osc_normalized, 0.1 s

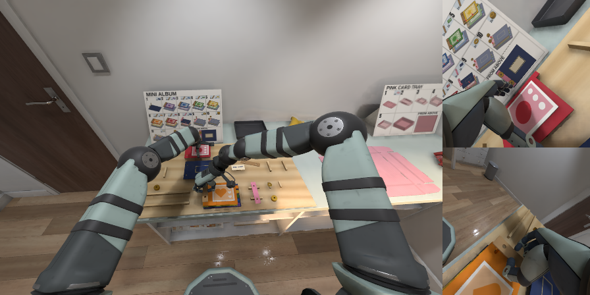R 434 43 66, -13 -2 -99, -3 100 -1, 10, tips 15 23 91, 15 53 92, 6 38 52, -9 36 47. L 711 83 36, 2 1 -100, -100 -2 -2, 81, tips 12 23 96, 18 -101 97, 4 -102 98, -11 -102 94. Base. Camera 137 -5 615, 70 -4 -71, -6 -100 0

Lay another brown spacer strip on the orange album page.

[0.002, -0.002, -0.011, 0.000, 0.000, 0.000, 1.00, 0.000, 0.000, 0.000, 0.000, 0.000, 0.000, 0.000, 0.000, 0.000, 0.000, 0.000, 0.000, 0.001, 0.000, -0.036, 0.000, 0.000, 0.000, -1.00, 0.000, 0.000, 0.000, 0.000, 0.000, 0.000, 0.000, 0.000, 0.000, 0.000, 0.000, 0.000, 0.000, 0.000, 0.000]
